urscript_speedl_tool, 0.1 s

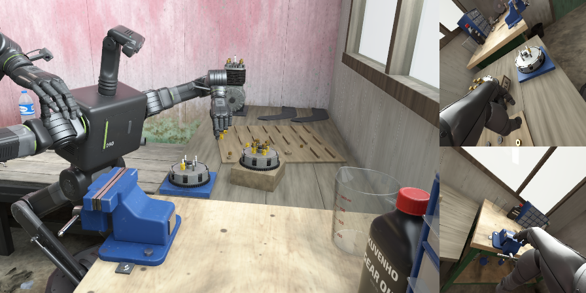R -368 238 821, 30 94 -17, 82 -35 -46, 96, tips 15 -12 123, 21 106 124, 4 106 125, -13 107 122, -28 104 102. L -3 431 1307, 0 100 -1, -16 1 99, 16, tips 15 -25 124, 15 -69 126, 7 -43 74, -10 -40 66, -21 -39 60. Base. Camera 541, 1 34 94, 100 -2 0

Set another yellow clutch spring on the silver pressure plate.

speedl(in_tool([0.000, 0.000, 0.000, 0.00, 0.00, 0.00]), a=5) # right
rq_move(0) # right
set_thumb([0.000, 0.000, 0.000]) # right
set_index([0.000, 0.000, 0.000]) # right
set_middle([0.000, 0.000, 0.000]) # right
set_ring([0.000, 0.000, 0.000]) # right
set_little([0.000, 0.000, 0.000]) # right
speedl(in_tool([-0.074, 0.208, 0.033, 0.03, 0.01, 0.38]), a=5) # left
rq_move(212) # left
set_thumb([0.000, 0.000, 0.000]) # left
set_index([0.000, 0.000, 0.000]) # left
set_middle([0.000, 0.000, 0.000]) # left
set_ring([0.000, 0.000, 0.000]) # left
set_little([0.000, 0.000, 0.000]) # left
set_base([0.000, 0.000, 0.00])
